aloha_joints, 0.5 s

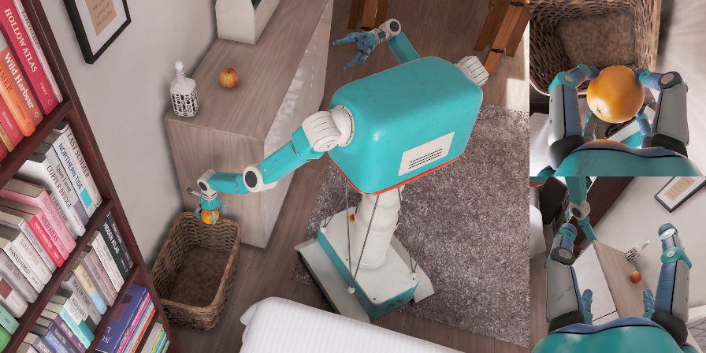R joints 36 20 -4 102 107 -82 40, 432 -76 990, -15 99 -7, 99 15 1, 126, tips 0 -73 123, 72 0 123, 0 72 123, -72 0 123. L joints 20 29 9 34 26 -56 150, 364 571 445, 3 7 -100, 100 -6 3, 68, tips 0 39 123, 41 0 123, 0 -43 123, -40 0 123. Torso joints 349. Camera -793 877 2072, 58 -28 -76, -45 -89 -1
[0.354, 0.508, 0.160, 0.589, 0.459, -0.978, 2.618, 0.54, 0.000, 0.039, 0.123, 0.041, 0.000, 0.123, 0.000, -0.043, 0.123, -0.040, 0.000, 0.123, 0.621, 0.353, -0.072, 1.773, 1.866, -1.429, 0.690, 1.00, 0.000, -0.073, 0.123, 0.072, 0.000, 0.123, 0.000, 0.072, 0.123, -0.072, 0.000, 0.123, 0.349]

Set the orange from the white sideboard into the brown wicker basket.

[0.329, 0.503, 0.192, 0.690, 0.440, -1.023, 2.635, 0.42, 0.000, 0.024, 0.119, 0.020, 0.000, 0.118, 0.000, -0.022, 0.119, -0.019, 0.000, 0.117, 0.643, 0.377, -0.074, 1.809, 1.878, -1.408, 0.710, 1.00, 0.000, -0.073, 0.123, 0.072, 0.000, 0.123, 0.000, 0.072, 0.123, -0.072, 0.000, 0.123, 0.300]
